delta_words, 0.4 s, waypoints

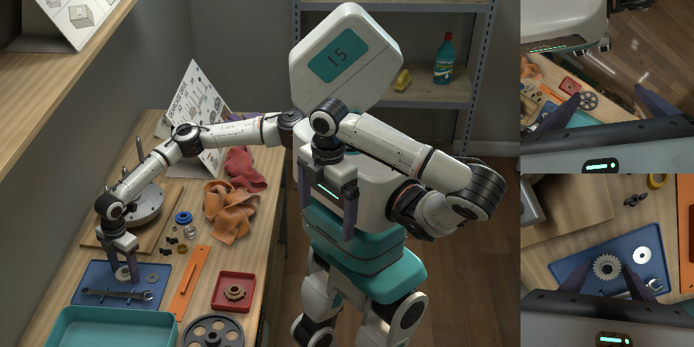R -456 1312 1253, 0 100 0, 80 0 -60, 76. L 107 883 990, 0 100 0, 60 0 -80, 128. Base. Camera 1330, -3 61 80, 100 4 0

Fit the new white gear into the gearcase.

R close 21 B500500500
